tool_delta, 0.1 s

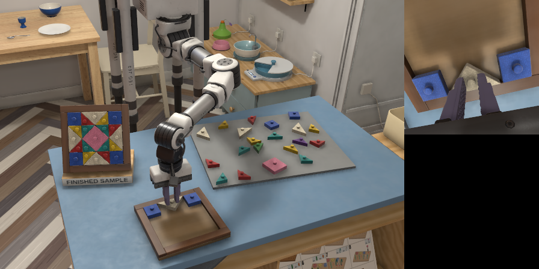R -79 897 1030, 0 100 0, -92 0 -38, 21. Base. Camera 936, 1 54 84, 100 -1 0

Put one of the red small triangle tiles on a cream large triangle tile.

R500498490500500500500 B500500500
